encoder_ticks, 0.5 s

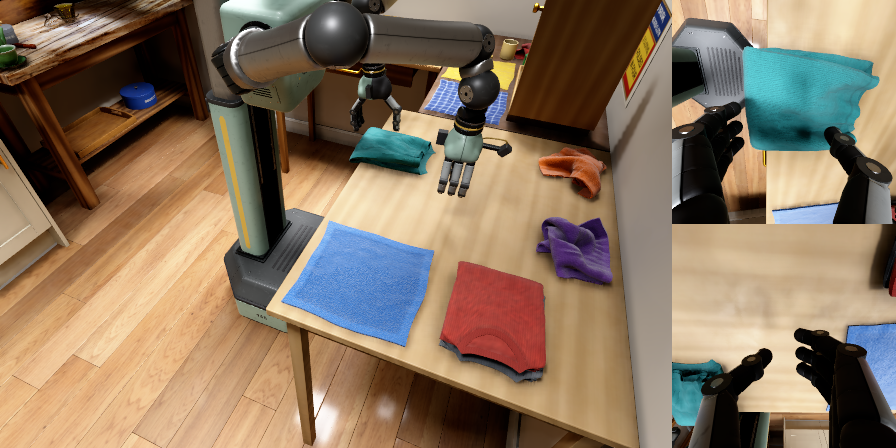R joints 120 28 -121 90 -75 27 -127, 580 -196 909, -1 0 -100, 9 -100 0, 26, tips 0 -23 145, 23 20 147, 0 21 147, -23 21 147. L joints 120 12 -97 138 -72 11 36, 323 20 888, 14 -1 -99, 99 -1 14, 96, tips 0 57 145, 23 -56 146, 0 -56 147, -23 -56 147. Torso joints 605. Base. Camera 616 -996 1508, -27 66 -70, 92 39 1
3418,2365,671,3070,1198,2354,602,26,0,-23,145,23,20,147,0,21,147,-23,21,147,3409,2183,939,3622,1232,2176,2462,96,0,57,145,23,-56,146,0,-56,147,-23,-56,147,605,0,0,2048

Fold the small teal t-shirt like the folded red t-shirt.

3418,2364,671,3069,1198,2354,602,26,0,-23,146,23,21,147,0,22,147,-23,21,147,3408,2183,938,3622,1233,2176,2461,96,0,58,145,23,-56,147,0,-56,147,-23,-56,147,605,-81,1,2047
